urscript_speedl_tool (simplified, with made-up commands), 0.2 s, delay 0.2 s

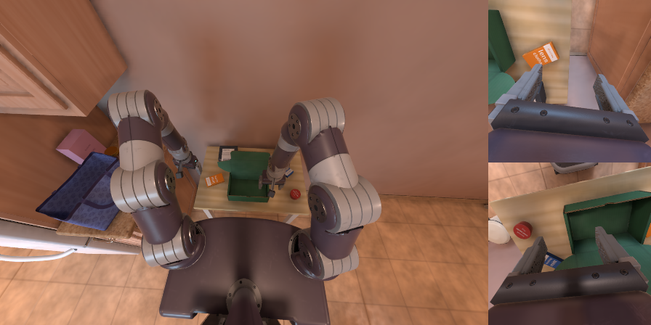R 126 723 330, -1 100 4, -100 -1 5, 84. L -270 716 416, -5 100 8, -98 -6 19, 89. Base. Camera 921, 0 84 54, 100 0 0

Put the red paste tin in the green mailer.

right: speedl(in_tool([-0.010, -0.135, 0.078, 0.02, -0.21, 0.00]), a=5)
right: rq_move(27)
left: speedl(in_tool([-0.073, -0.057, -0.003, 0.04, -0.38, 0.57]), a=5)
left: rq_move(146)
set_base([0.000, 0.000, 0.00])
